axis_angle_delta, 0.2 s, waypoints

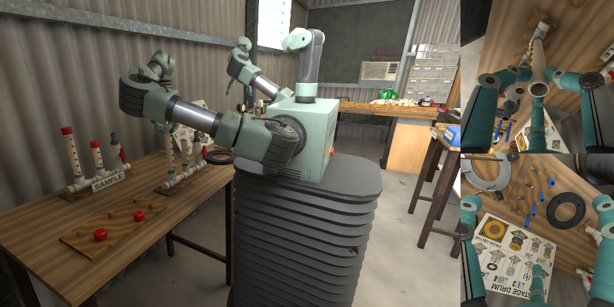R 463 -439 345, 0 0 -100, 0 100 0, 142, tips 0 -82 147, 71 41 147, -71 41 147. L 506 117 253, 1 0 -100, 53 85 0, 19, tips 0 19 145, 13 -8 144, -15 -8 145. Base. Camera -128 761 482, 45 -82 -35, -87 -49 0

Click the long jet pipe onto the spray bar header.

right position: 0.0 0.0 0.0; rotation: -0.39 -0.92 0.07 0.1
left position: 0.0 0.0 -0.6; gripper: 3.6; thumb: -0.1 -3.7 -2.8; index: -3.8 2.4 -4.0; middle: 4.1 2.6 -4.5
base: 0.0 0.0 0.0
